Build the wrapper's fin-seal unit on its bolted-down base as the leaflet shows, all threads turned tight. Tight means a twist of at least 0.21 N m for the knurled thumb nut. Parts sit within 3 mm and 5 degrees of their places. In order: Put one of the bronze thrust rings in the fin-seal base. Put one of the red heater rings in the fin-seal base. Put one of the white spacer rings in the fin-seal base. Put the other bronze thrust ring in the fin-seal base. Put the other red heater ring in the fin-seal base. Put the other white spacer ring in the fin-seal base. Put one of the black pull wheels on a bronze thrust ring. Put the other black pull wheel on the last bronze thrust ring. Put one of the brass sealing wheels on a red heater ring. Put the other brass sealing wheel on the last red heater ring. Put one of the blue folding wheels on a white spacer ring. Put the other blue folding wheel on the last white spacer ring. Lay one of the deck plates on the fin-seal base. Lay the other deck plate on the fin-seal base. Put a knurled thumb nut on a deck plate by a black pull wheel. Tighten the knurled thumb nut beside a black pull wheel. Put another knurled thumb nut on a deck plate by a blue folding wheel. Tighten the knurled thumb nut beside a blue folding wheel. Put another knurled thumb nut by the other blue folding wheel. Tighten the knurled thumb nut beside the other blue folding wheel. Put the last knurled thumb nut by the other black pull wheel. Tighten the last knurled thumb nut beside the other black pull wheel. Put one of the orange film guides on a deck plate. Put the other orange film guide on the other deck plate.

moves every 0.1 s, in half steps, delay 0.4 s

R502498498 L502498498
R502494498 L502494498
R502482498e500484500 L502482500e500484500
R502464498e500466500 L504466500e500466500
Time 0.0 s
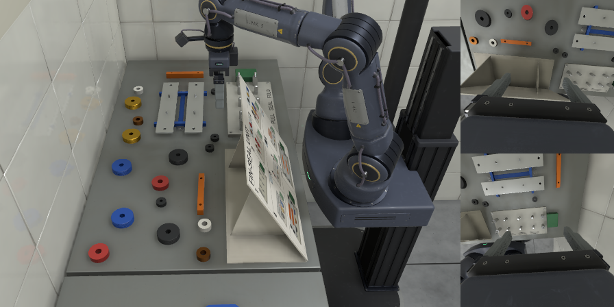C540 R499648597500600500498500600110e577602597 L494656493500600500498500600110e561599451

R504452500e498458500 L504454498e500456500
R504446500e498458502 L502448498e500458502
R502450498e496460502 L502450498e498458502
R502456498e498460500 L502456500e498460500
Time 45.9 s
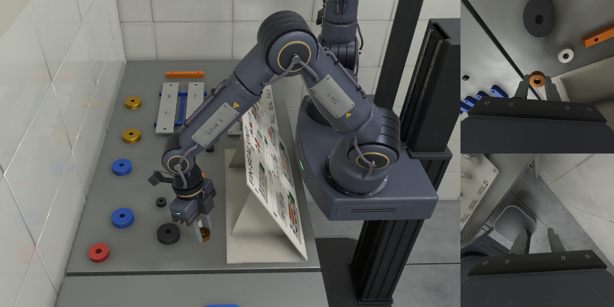C540 R585679607500600501562500578043e575570549 L486705423518598489550500586031e527591435

L498488604502510500500
L500488602500510500500
L498488602500508500500
L500488602500508500500
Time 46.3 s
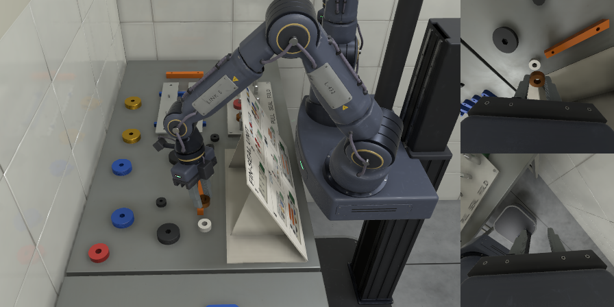C540 R584679607500600501562500578043e575570549 L485700445517598488556501583031e529587445

L500488602502510500500
L500488606502510500500
L500488602500508500500
L500488602500510502500
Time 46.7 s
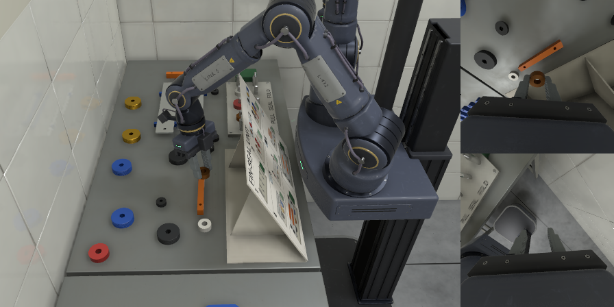C540 R584679607500600500562500578043e575570548 L484698468516598486561501579031e530588456

L500490600502510502500
L500490600502508500500
L500488604500508500500
L502488604500510500500
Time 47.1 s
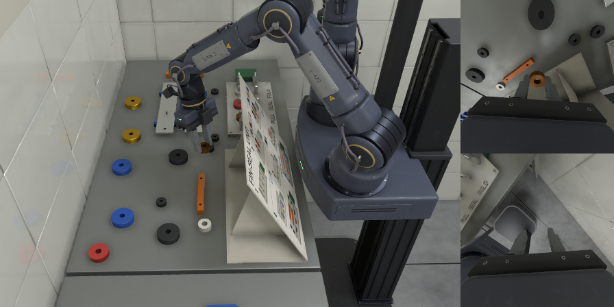C540 R584679607500600500562500578043e575570548 L483696491516598485567500574031e529591467

L510488602500510500500
L518488596502510500500e511532560
L534490593502510500500e521524556
L554492583500510502500e527514546
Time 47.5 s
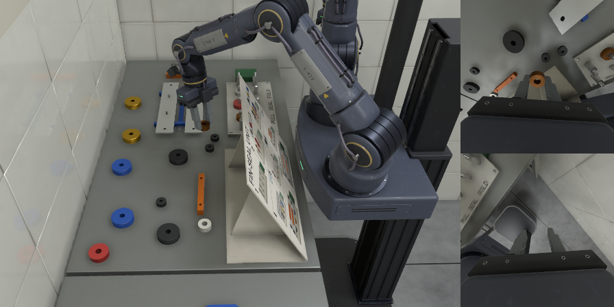C540 R584679607500600500562500578043e575570548 L483694513514598484572501570031e529597479

L575494563500508502500e537496531
R502498498 L591496540502508500500e546476517
L601498530502510498500
L603500530500510500500
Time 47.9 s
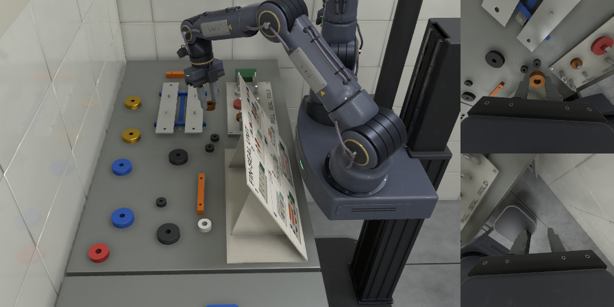C540 R584679608500600500562500578043e575570548 L488692535513598484577500564031e531604492

L599508532500508500500
L591516534500508500500
L571530527500508500500
L546548517500506500500
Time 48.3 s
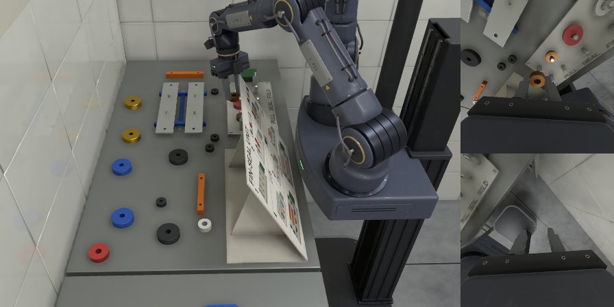C540 R585679607500600500562500578043e574570548 L507692544512598483581500558031e540600497

L520552506500504498500
L508548500
L502532498502500500500
L502514498
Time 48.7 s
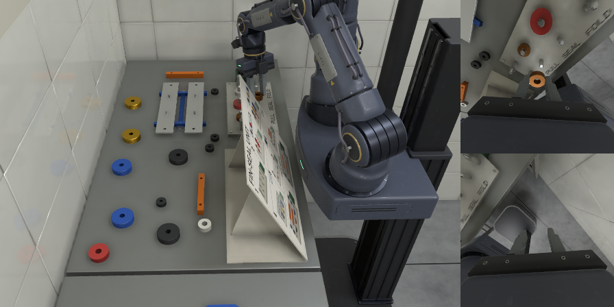C540 R585679608500600500562500578043e575570548 L524697551510598482585501553031e549599501

hold
hold
L500500500
L498504500
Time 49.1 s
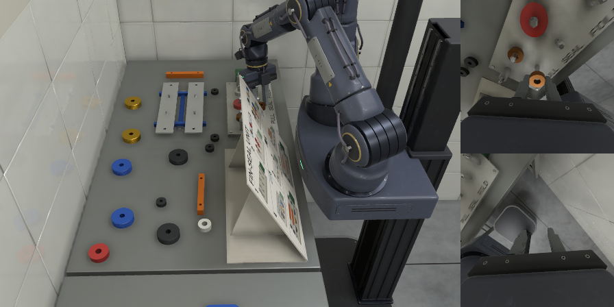C540 R584679608500600500562500578043e574570548 L526706552511598482585500553031e548603505

L498508500
L500510498
L502510498
L502510498
L500510498
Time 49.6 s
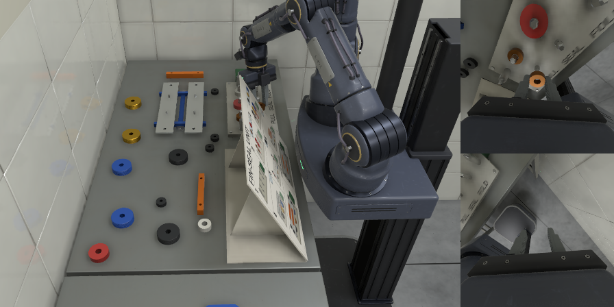C540 R585679608500600500562500578043e575570548 L526707552511598482585500553031e548603505

L500510498
L502508498
L502510498
L502510498
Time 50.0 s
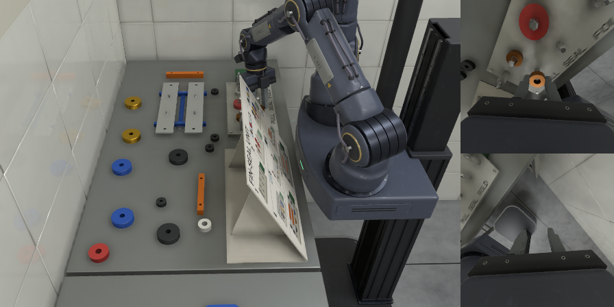C540 R585679608500600500562500578043e575570548 L526709552511598482585500553031e547605506

L502510498
L502510500
L502510498
L500510498
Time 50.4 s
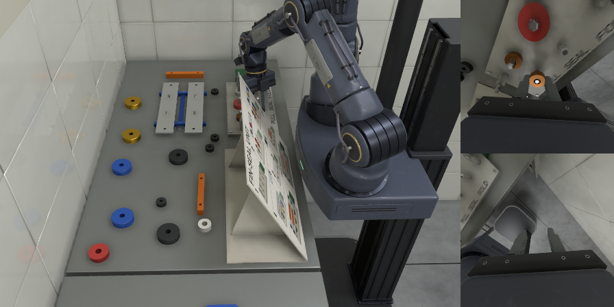C540 R585679608500600500562500578043e574570548 L525712552511598482585500553031e547606507

L500510498
L502510498
L502508498
L502506498
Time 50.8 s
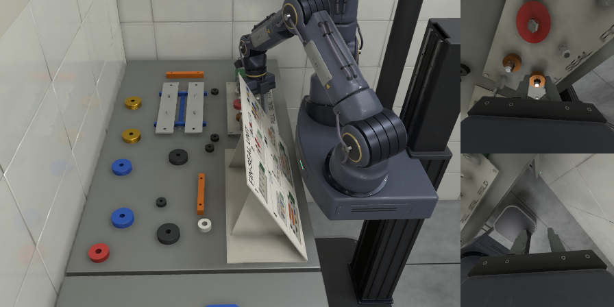C540 R585679608500600500562500578043e574570548 L526714552511598482585500553031e546607508

hold
hold
L502498498
hold
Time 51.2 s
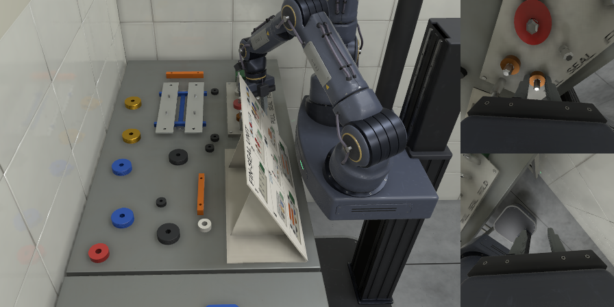C540 R585679608500600500562500578043e574570548 L526717552511598482585500553031e546609508

hold
hold
L500498498500500500512
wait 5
L502492498
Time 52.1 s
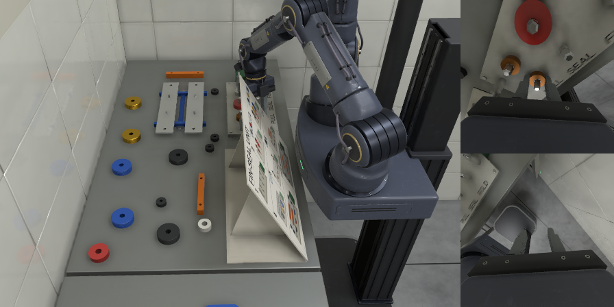C540 R585679608500600500562500578043e574570548 L525717552511598482585500553032e546609508

L502470500
L502446500
L502426498
L492414494500498502500
L470410491504490504500
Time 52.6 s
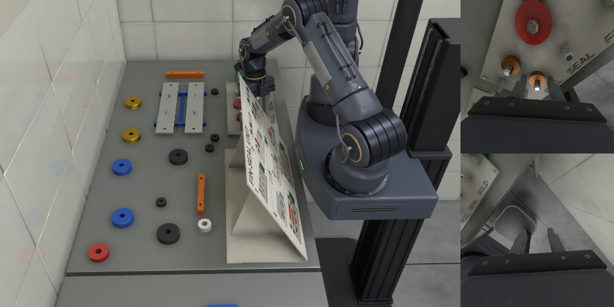C540 R585679608500600500562500578043e574570548 L525716552511598482585500553043e546608508

L446414483506486504500
L428428475506484504500
L415438472508482506500
L413446472508482506500
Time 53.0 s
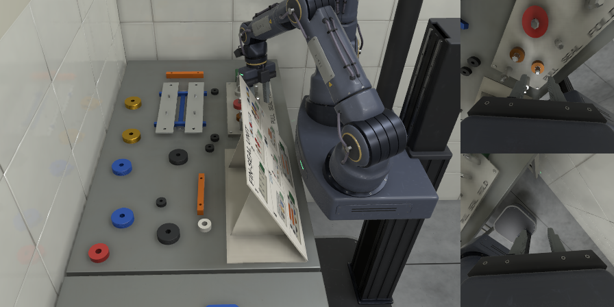C540 R585679608500600500562500578043e574570548 L525702552510598483585500553043e548601503

L411450468506484506500
L411456460506484506500
L411462450506482508500
L415476440506482508500
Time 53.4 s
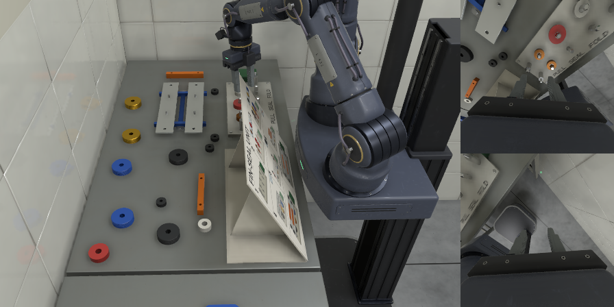C540 R585679608500600500562500578043e575570548 L512687548509599488579500562043e544595494

L419486430506482508500
L429498421506484508500
L438508413506484508500
L444518407506482508500e487488458
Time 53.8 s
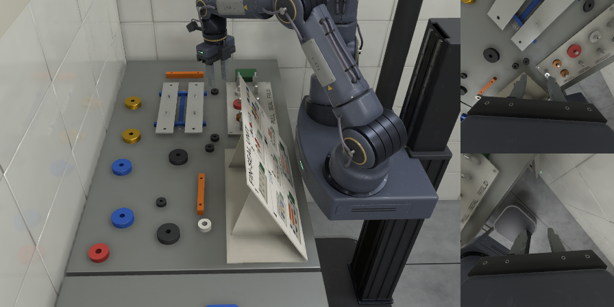C540 R584679608500600500562500578043e575570548 L490676539505600495569500572043e538594487

L450524407504482508500
L454528407504484508500
L456530405504484508500
L458530405504484508500
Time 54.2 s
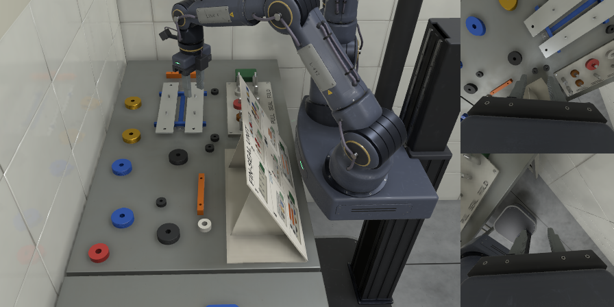C540 R584679608500600500562500578043e575570548 L474675522500600500559500581043e533592477

L456528407504482510500
L456530405504482510500
L456530405504484510500
L454530405504484510500
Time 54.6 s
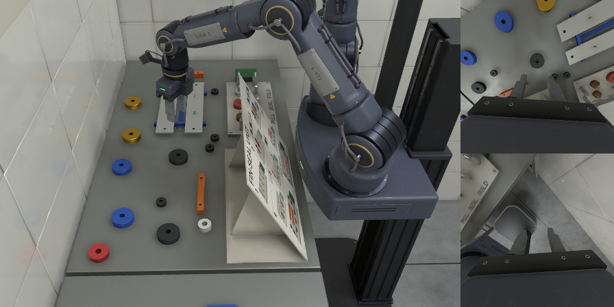C540 R584679608500600500562500578043e575570549 L463682502495600503548500588043e530590468

L456530405502482508500
L454530401502482508500
L454530403502482510500
L456530405502482510500
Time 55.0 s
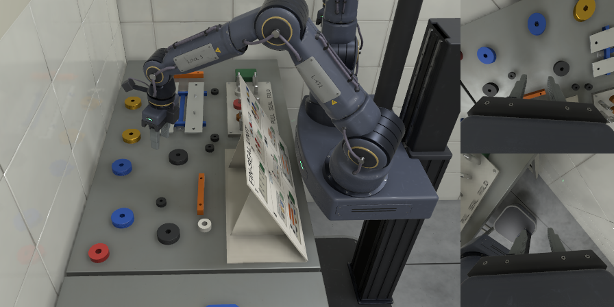C540 R584679607500600500562500578043e575570549 L453688481487599505536500593043e526591458

L456528405502484510500
L454530403502484510500
L454530405500482510500
L456530405500482510500
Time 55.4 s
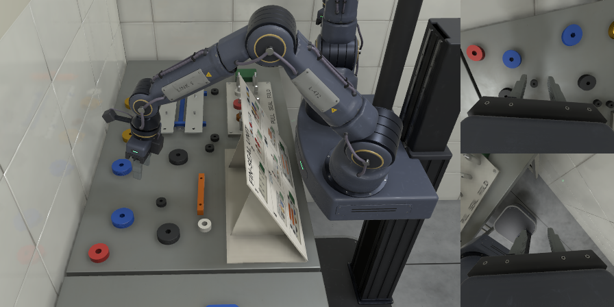C540 R584679607500600500562500578043e575570549 L444694463482598505525500597043e520596449

L458528411500484510500
L464524421500486510500
L471518435500488508500
L479514450500490506500
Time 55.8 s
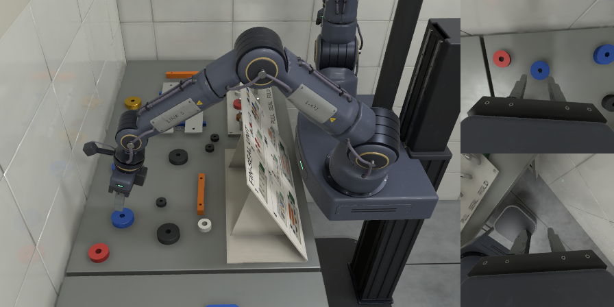C540 R584679607500600500562500578043e575570549 L433702440474596503511500599043e515603440

L485510464
L494504482500498502500
hold
hold
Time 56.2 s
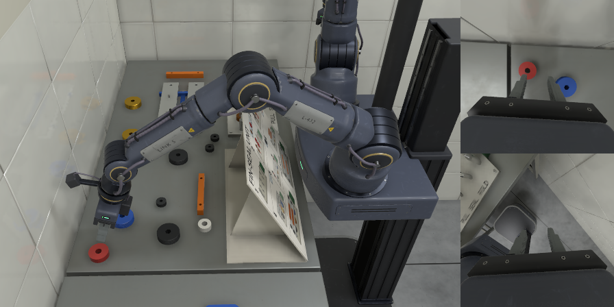C540 R584679607500600500562500578043e575570549 L425708423468595500500500600043e510611433

hold
hold
L502498500500500500519
hold
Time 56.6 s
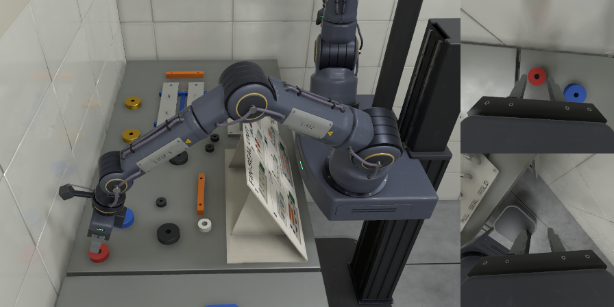C540 R584679607500600500562500578043e575570549 L423709418466594499498500600043e509613430

hold
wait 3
L500504500
L496520500
L494534498
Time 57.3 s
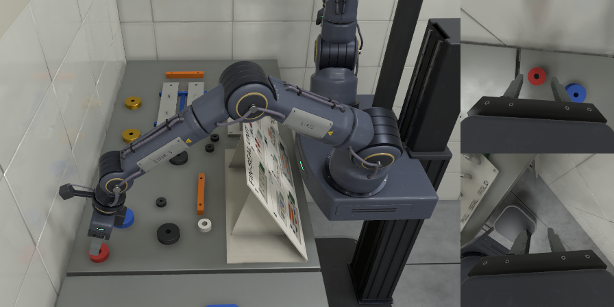C540 R584679607500600500562500578043e575570549 L423709418466594499498500600062e509613430

L498538498
L500534500
L502528500
L502518500
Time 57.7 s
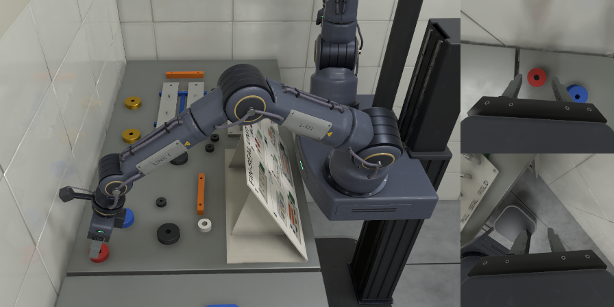C540 R584679607500600500562500578043e575570549 L422712418466594499498500600062e508615430

hold
hold
hold
L502498500498500500460
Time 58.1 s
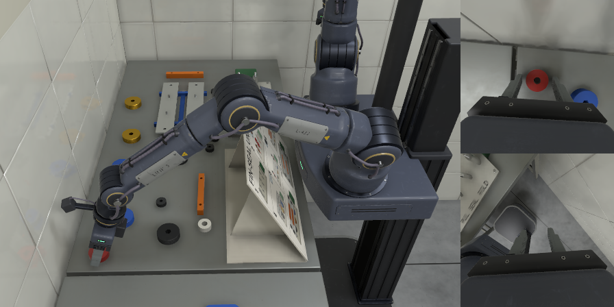C540 R584679607500600500562500578043e575570549 L422719418466594499498500600062e506620430

L502500500498500500460
L502500500500500500460
L502498498500500500460
L502498500500500500490
L502498500500500502490
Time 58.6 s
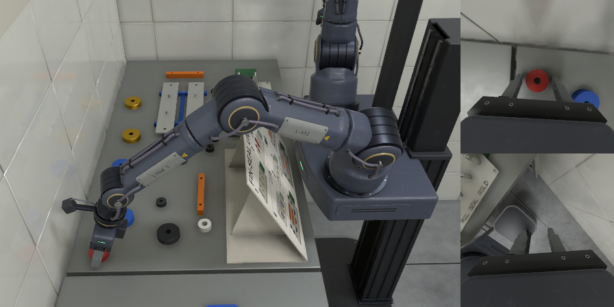C540 R584679607500600500562500578043e575570549 L422720418466594499498500600062e506620430

L502488500500500502490
L502466500
L504444504500504500500
L512430516500514500500
